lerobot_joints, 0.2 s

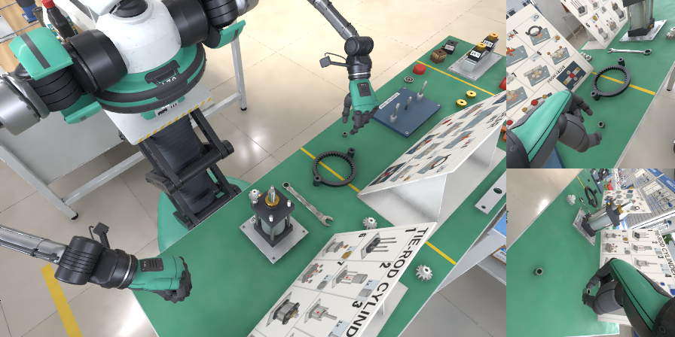R joints 103 79 -111 114 100 -35 -57, 489 -261 72, 35 -10 -93, 27 96 0, 2, tips 15 34 124, 16 58 126, 7 45 63, -10 42 57, -22 41 51. L joints 117 103 -126 112 101 -43 -23, 406 388 45, -6 -12 -99, -89 45 0, 21, tips 15 -21 124, 15 -72 125, 6 -43 73, -10 -40 66, -21 -39 59. Torso joints 234. Base. Camera 756 -223 733, -50 34 -80, 65 76 -8
{"right_j1.pos": 103.1, "right_j2.pos": 79.2, "right_j3.pos": -111.4, "right_j4.pos": 113.7, "right_j5.pos": 100.3, "right_j6.pos": -34.9, "right_j7.pos": -56.5, "right_grip.pos": 2, "right_thumb_x.pos": 15.3, "right_thumb_y.pos": 34.4, "right_thumb_z.pos": 124.0, "right_index_x.pos": 15.8, "right_index_y.pos": 58.4, "right_index_z.pos": 125.6, "right_middle_x.pos": 6.6, "right_middle_y.pos": 44.7, "right_middle_z.pos": 63.3, "right_ring_x.pos": -10.2, "right_ring_y.pos": 41.9, "right_ring_z.pos": 56.7, "right_little_x.pos": -21.7, "right_little_y.pos": 41.3, "right_little_z.pos": 51.2, "left_j1.pos": 117.4, "left_j2.pos": 102.7, "left_j3.pos": -126.2, "left_j4.pos": 112.5, "left_j5.pos": 100.8, "left_j6.pos": -43.1, "left_j7.pos": -23.1, "left_grip.pos": 22, "left_thumb_x.pos": 15.2, "left_thumb_y.pos": -21.3, "left_thumb_z.pos": 124.1, "left_index_x.pos": 14.8, "left_index_y.pos": -72.3, "left_index_z.pos": 124.9, "left_middle_x.pos": 6.1, "left_middle_y.pos": -43.1, "left_middle_z.pos": 73.4, "left_ring_x.pos": -9.8, "left_ring_y.pos": -39.8, "left_ring_z.pos": 65.7, "left_little_x.pos": -21.4, "left_little_y.pos": -38.9, "left_little_z.pos": 59.2, "t1.pos": 234.1, "forward.pos": 0.0, "left.pos": 0.0, "turn_left.pos": 0.0}

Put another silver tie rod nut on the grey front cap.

{"right_j1.pos": 104.4, "right_j2.pos": 79.4, "right_j3.pos": -109.6, "right_j4.pos": 120.9, "right_j5.pos": 96.6, "right_j6.pos": -37.6, "right_j7.pos": -51.2, "right_grip.pos": 0, "right_thumb_x.pos": 16.4, "right_thumb_y.pos": 41.9, "right_thumb_z.pos": 122.1, "right_index_x.pos": 17.0, "right_index_y.pos": 51.1, "right_index_z.pos": 123.0, "right_middle_x.pos": 6.5, "right_middle_y.pos": 44.3, "right_middle_z.pos": 63.2, "right_ring_x.pos": -10.5, "right_ring_y.pos": 42.2, "right_ring_z.pos": 56.7, "right_little_x.pos": -21.3, "right_little_y.pos": 41.3, "right_little_z.pos": 51.1, "left_j1.pos": 117.3, "left_j2.pos": 102.7, "left_j3.pos": -126.2, "left_j4.pos": 112.4, "left_j5.pos": 100.8, "left_j6.pos": -43.0, "left_j7.pos": -23.1, "left_grip.pos": 22, "left_thumb_x.pos": 15.3, "left_thumb_y.pos": -21.8, "left_thumb_z.pos": 124.1, "left_index_x.pos": 14.7, "left_index_y.pos": -71.8, "left_index_z.pos": 124.8, "left_middle_x.pos": 6.0, "left_middle_y.pos": -43.3, "left_middle_z.pos": 73.0, "left_ring_x.pos": -9.8, "left_ring_y.pos": -39.8, "left_ring_z.pos": 65.8, "left_little_x.pos": -21.0, "left_little_y.pos": -38.9, "left_little_z.pos": 58.9, "t1.pos": 234.1, "forward.pos": 0.0, "left.pos": 0.1, "turn_left.pos": 0.0}
